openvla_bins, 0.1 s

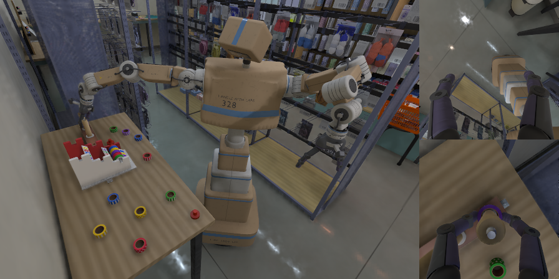R -739 -96 1240, -41 73 54, -2 -60 80, 39, tips 0 -27 146, 0 29 146. L 411 101 793, -5 80 60, -100 -9 4, 126, tips 0 75 146, 0 -74 147. Base. Camera 772, 5 -80 -60

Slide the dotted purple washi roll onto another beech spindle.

128 132 131 128 128 128 49 128 128 128 128 128 128 128 128 128 128 128 128 255 128 128 128 128 128 128 128 128 128
